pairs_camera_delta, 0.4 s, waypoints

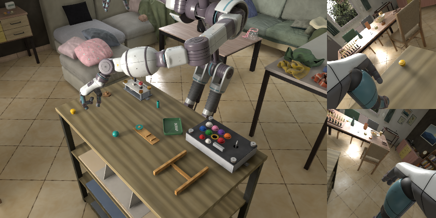R -311 -672 1825, 0 80 60, -97 15 -20, 119, tips 21 -14 152, 30 130 154, 6 130 155. L -385 -20 1477, 0 80 60, 92 -24 31, 22, tips 21 -28 153, 22 -88 155, 9 -54 93. Base. Camera 1862, 0 -80 -60

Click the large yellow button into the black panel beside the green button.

R: position x=+0 y=+0 z=+0 rotation rx=-0.1 ry=+0.0 rz=-0.1 index index_x=+0 index_y=+0 index_z=+0 | L: position x=-126 y=-1 z=+54 rotation rx=-0.4 ry=-2.3 rz=-1.2 grip=-1 thumb thumb_x=+0 thumb_y=-1 thumb_z=+0 index index_x=+0 index_y=+0 index_z=+0 middle middle_x=+0 middle_y=+0 middle_z=-1 | base forward=+0 left=+0 turn_left=+0.0
